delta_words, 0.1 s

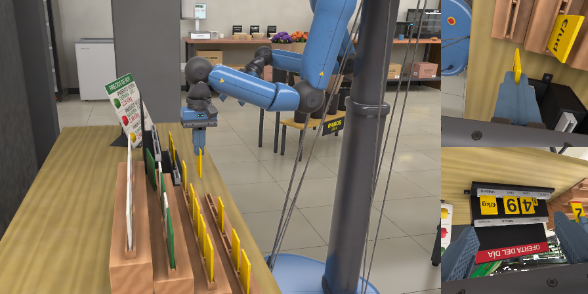R 49 326 1427, -55 66 -52, 67 -2 -74, 94. L -54 386 1039, 0 100 -1, -97 0 -25, 3. Base. Camera 1383, 1 34 94, 100 -2 0

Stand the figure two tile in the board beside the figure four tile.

R right 0 L left 32 down 9 away 42 cw 2 close 3
